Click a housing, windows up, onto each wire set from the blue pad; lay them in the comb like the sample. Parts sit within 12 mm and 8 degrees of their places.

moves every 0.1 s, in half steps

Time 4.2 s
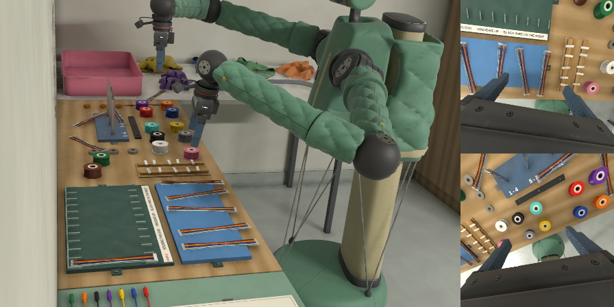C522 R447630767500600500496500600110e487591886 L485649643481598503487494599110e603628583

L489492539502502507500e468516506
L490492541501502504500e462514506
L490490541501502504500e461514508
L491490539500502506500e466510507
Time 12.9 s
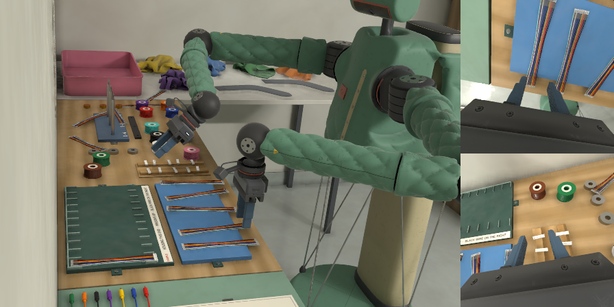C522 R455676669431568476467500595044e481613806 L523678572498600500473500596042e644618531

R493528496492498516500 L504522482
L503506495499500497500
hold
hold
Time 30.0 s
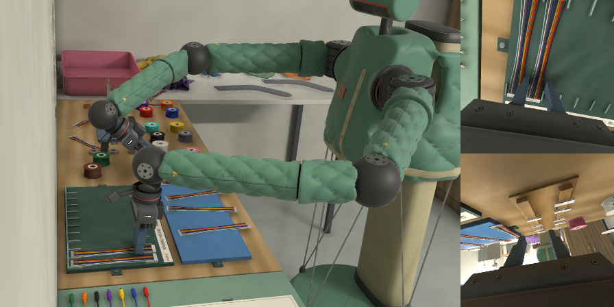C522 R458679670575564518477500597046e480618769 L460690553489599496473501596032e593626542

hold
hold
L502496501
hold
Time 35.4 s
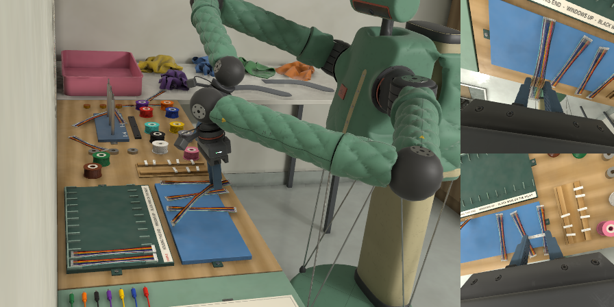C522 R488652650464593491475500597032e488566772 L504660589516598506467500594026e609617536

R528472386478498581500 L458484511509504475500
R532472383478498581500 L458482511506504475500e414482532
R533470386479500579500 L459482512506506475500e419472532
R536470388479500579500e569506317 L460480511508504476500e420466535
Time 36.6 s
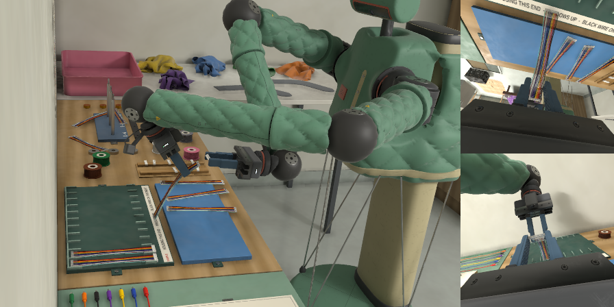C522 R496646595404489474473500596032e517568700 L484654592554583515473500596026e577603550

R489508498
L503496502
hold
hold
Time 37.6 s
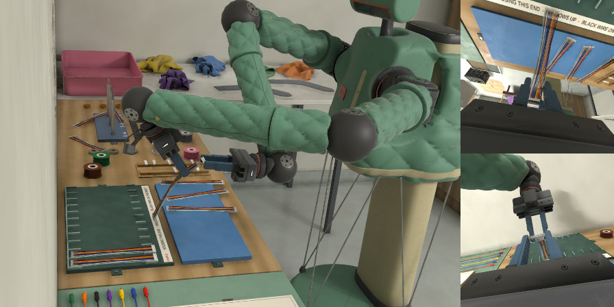C522 R494647595404490473473500596032e516569700 L484654592554583515473500596026e577603550

R494500501
R490504501502500501500
R490504501
R494502501500498500500
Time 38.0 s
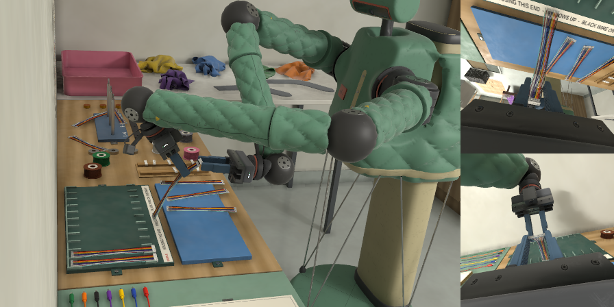C522 R493648595404489473473499596032e516570700 L484654592554583515473500596026e577603550

R497500501
R499498502
hold
R500498500
hold
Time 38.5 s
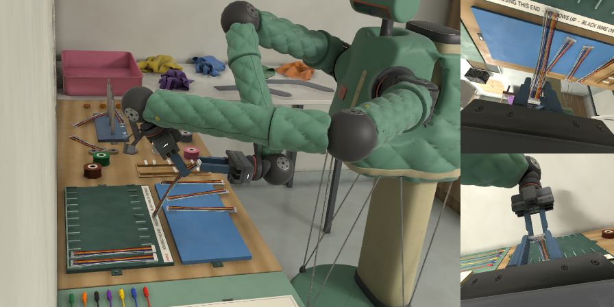C522 R492648594404489473473499596032e516570700 L484654592554583515473500596026e577603550

R500498500
hold
R503498502
R502498504
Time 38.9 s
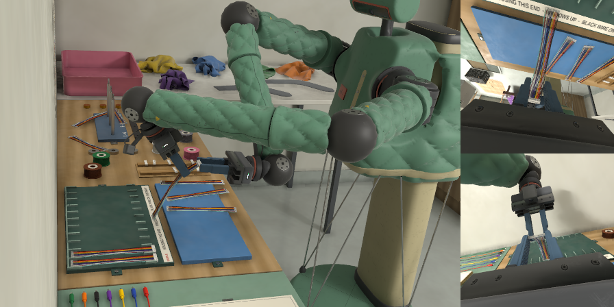C522 R492649594404489473473499596032e516570700 L484654592554583515474500596026e577603550

hold
R501496506
hold
R501496503
R499496502
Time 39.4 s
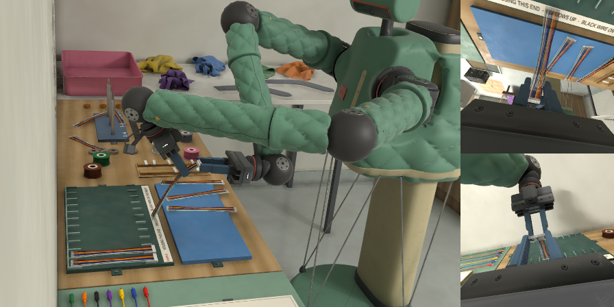C522 R492649594404489472472499596032e516570700 L484654592554583515473500596026e577603550

hold
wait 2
R501498503
R499498502500500500510
R499498502500500500507
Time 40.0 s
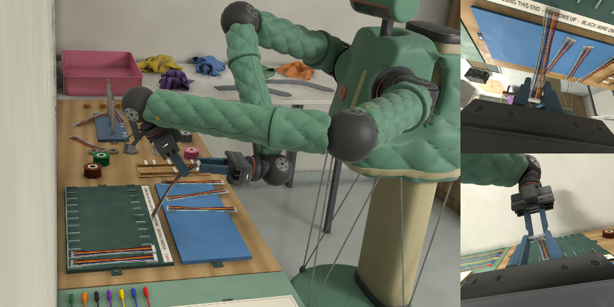C522 R492649594404489473472499596032e516570700 L484654592554583515473500596026e577603550

hold
hold
hold
R507488504
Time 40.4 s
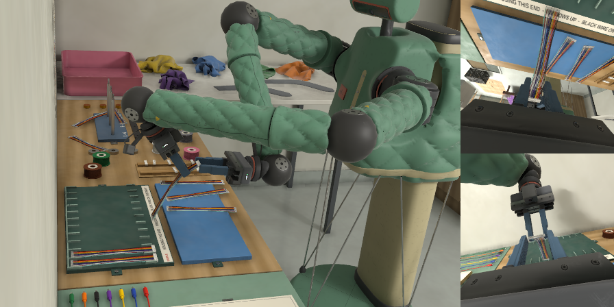C522 R491649594404490473473499596039e516571700 L484654592554583515473500596026e577603550

R511480505
R516476505
R513478506
R510484504
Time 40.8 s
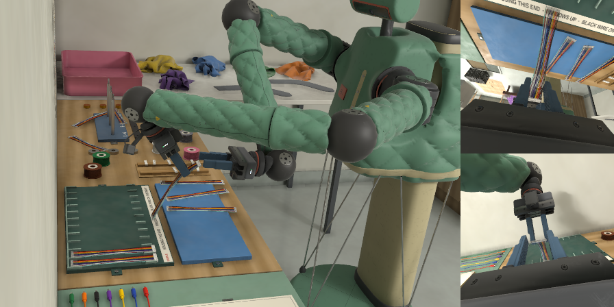C522 R494645595404489473472499596039e516568701 L484654592554583515473500596026e577603550

R505490503
hold
hold
R501498503500500500477
hold
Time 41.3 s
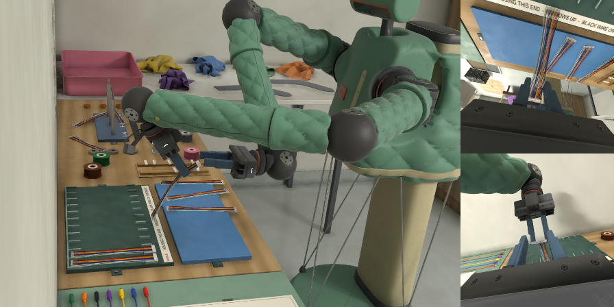C522 R494645595404490473472499596038e517567701 L484654592554583515473500596026e577603550

hold
hold
hold
R499498502
R493502500
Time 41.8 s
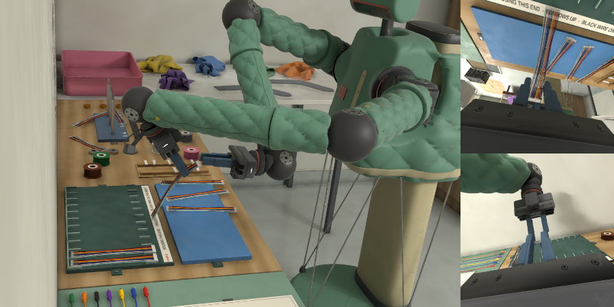C522 R494645595404490473472499596016e517567701 L484654592554583515473500596026e577603550

R491504499
R488506500
R488506500
R488506500
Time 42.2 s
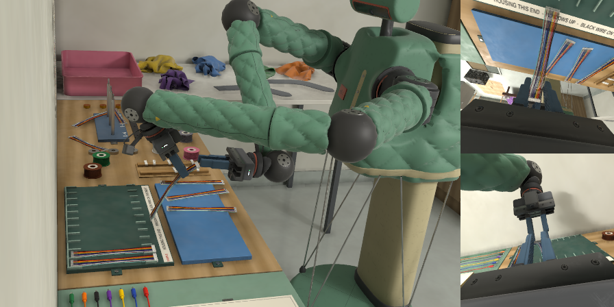C522 R492646594404489472472499596016e516568701 L483655592553584515473500596026e577603550

R488504500
R488502500
R488502500
R490502501
R496498502
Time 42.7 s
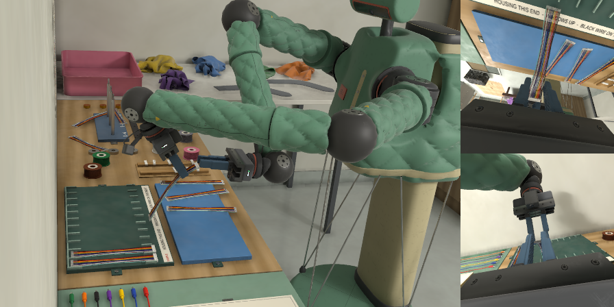C522 R492647594404489473473499596016e517569700 L483655592552584515473500596026e577603550

R502492504
R509488505
R512486507
R513488506
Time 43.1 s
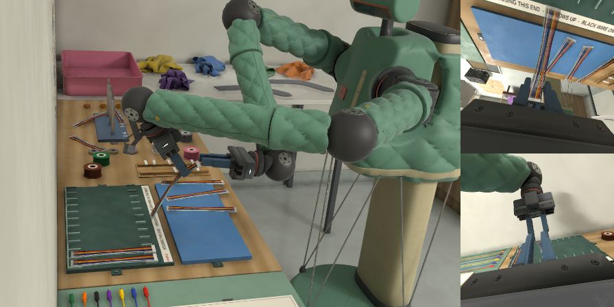C522 R494645595404490473473499596016e517567701 L484654592554583515473500596026e577603550

hold
hold
hold
hold
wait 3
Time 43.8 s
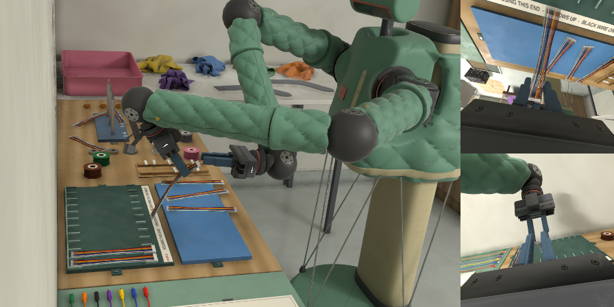C522 R494645595404490473472499596016e517567701 L484654592554583515473500596026e577603550

R508500521504502486503e478512520 L483506485496500510500e488486509
R512506545508504468505 L464514466495500520500e489468510
R501520571514504447500 L455514451492500528500e497472505
R489538583517504435504 L457514445489500533500
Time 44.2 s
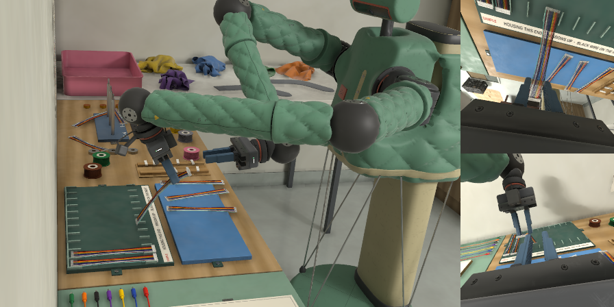C522 R495648604405517475474499597025e510566711 L477657584542590512473500596026e577597551

R483546588517504426500 L458514439488500538500
R485550589517504423503 L456514438489500540500
R487546589517504423500 L453512436490500539500
R490546592518504422503 L448510435488500538500e509512494
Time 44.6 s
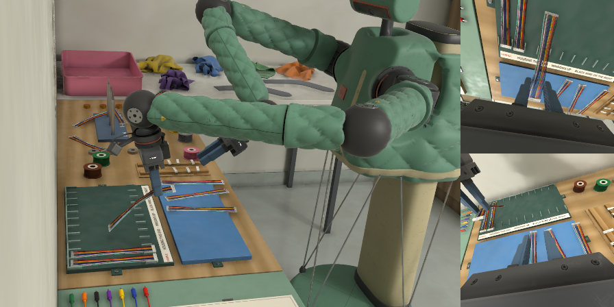C522 R492658622426565483477500597031e494570737 L467661571517598505473500596026e583598547

R491544594518504422500 L446508443489500533500e497508501
R493542595518506422504 L442506453492500528500
R495540591516506421500 L437510465497500517500
R495536591516506421503 L438518475497500508500
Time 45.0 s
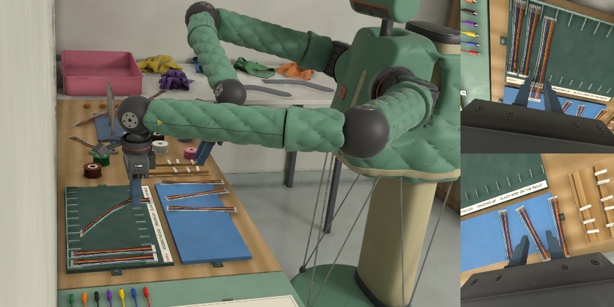C522 R490667641471596494480500598038e484582762 L455663562501600501473499596026e582600547

R495536591515504422500 L466536491
R497532592515504422503 L501548503e480524509
R499528593514504421500 L526556507
R500524592514506421504 L531554510
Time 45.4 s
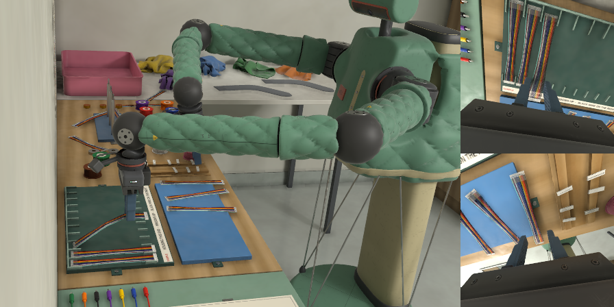C522 R489673659525597504483500598045e480600780 L455674561500600499473501596026e581603548

R498524591514506421500 L524554508
R495522588512504423500 L515552507
R494518578510504431500e503588530 L507548504
R494510562509502444500 L505538503e480522509
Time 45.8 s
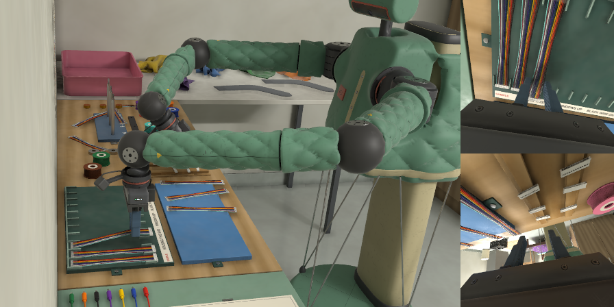C522 R488678675569572509486500599045e479619792 L457685562500600500473500596026e582608547

R498504537506502468500e503546499 L503522502
R500498514503500488503e501530491 Le479508508
Re500520486
hold
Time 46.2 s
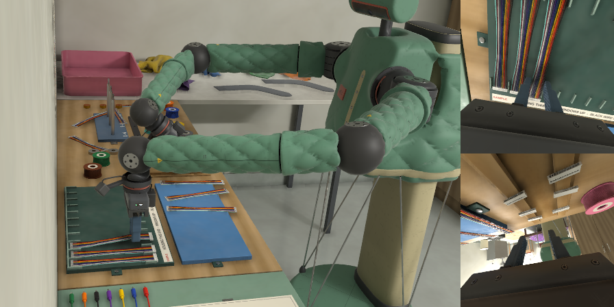C522 R488678678576564511486500599045e480623794 L457687562500600500473500596026e582609547

R501498503499500502500
R501498503499500502503
hold
R502498501500500500500
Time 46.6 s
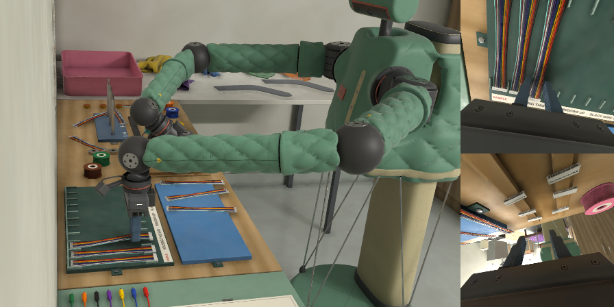C522 R488678678576565510487500599048e480623794 L457687562500600500473500596026e582609547

hold
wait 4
L504494500
hold
hold
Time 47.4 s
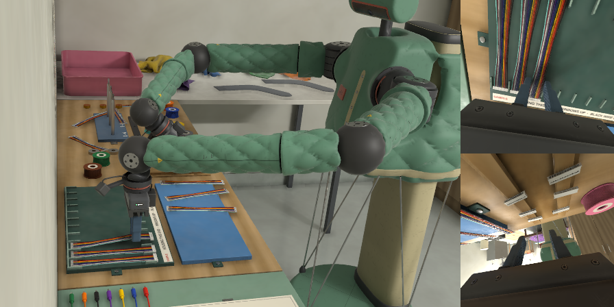C522 R488678678576565510486500599048e480623794 L457687562500600500473500596026e582609547

L501496503
hold
L501498503
L502502501499498506500
L502506501497498512500
L502508501497500517500
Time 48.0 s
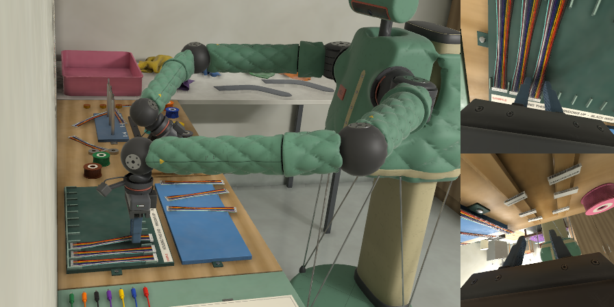C522 R488678678576565510486500599048e480623794 L457688562496600499472500596026e584610546

L501506503497500517500
L501504503497500512500
L501498503497500505510
L501496503500500500506
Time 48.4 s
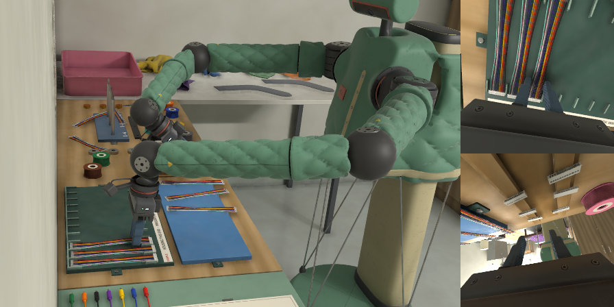C522 R488678678576565510487500599048e480623794 L457690562488599497473500596026e588611544

L501496503500500500500
hold
hold
hold
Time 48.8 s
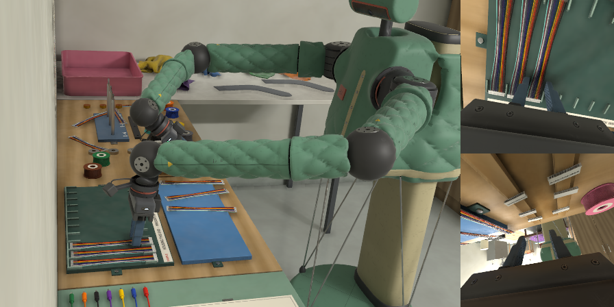C522 R488678678576565510487500599048e480623794 L457690562488599497473500596032e588611544

hold
L504464505e486488508
L510432511
L533420534499502497500
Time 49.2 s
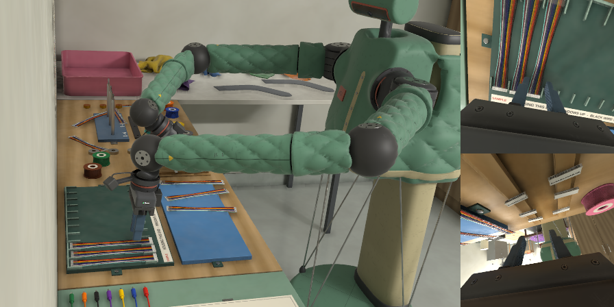C522 R488679678576564510486500599048e480624794 L458684562488599497473500596032e589607544

L564440561501506494504
L588462583501508494500e533490485
L599480594501508494506e536496484
L603492599503508492500e532500487
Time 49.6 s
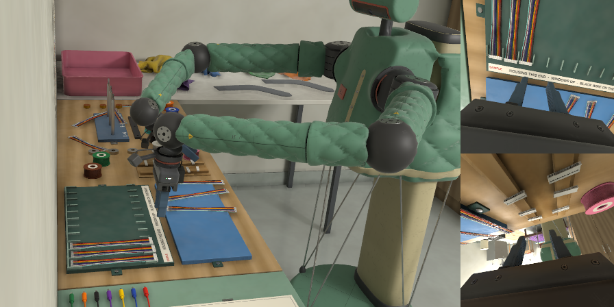C522 R488678678576565510486500599048e480623794 L470675575491600497477500597038e598604540

L605496600503508492500e531504488
L602494601503508492500e524502491
L606496603503508492503e518502494
L604500602503508492500e515502495
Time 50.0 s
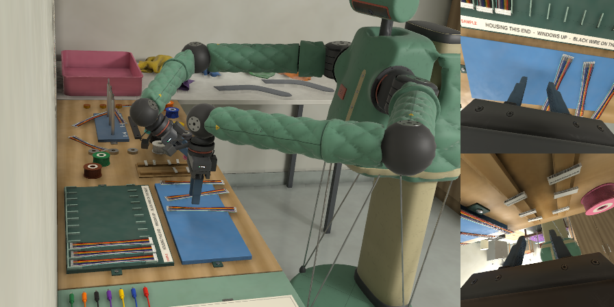C522 R488678678576565510487500599048e480623794 L493674597496600499483500598041e606603537

L601508595503506492500e509508496
L577522573501504494500e497512501
L549532549500504496500e489514503
L525526525
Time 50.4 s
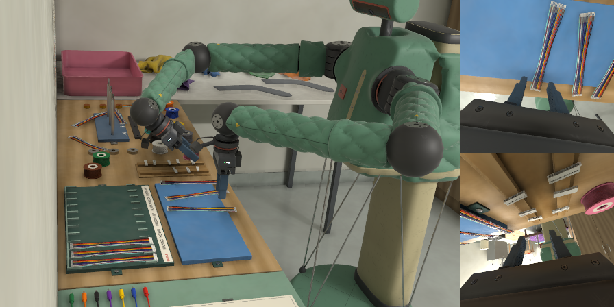C522 R488678678576565510487500599048e480623794 L509678612499600499486500599041e609604536

hold
L502498504
hold
hold
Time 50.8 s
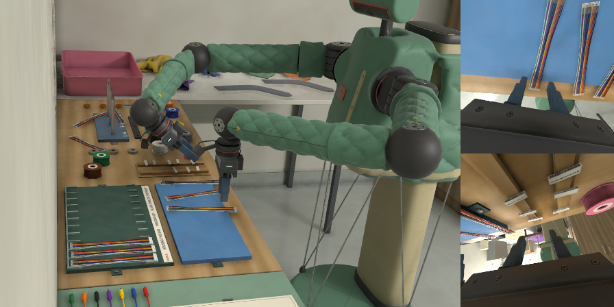C522 R488678678576565510486500599048e480623794 L510680613500600500487500599041e609605536

hold
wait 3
R507516504500500500497 L501516503
R513534506 L501534503
R515542507 L502540501
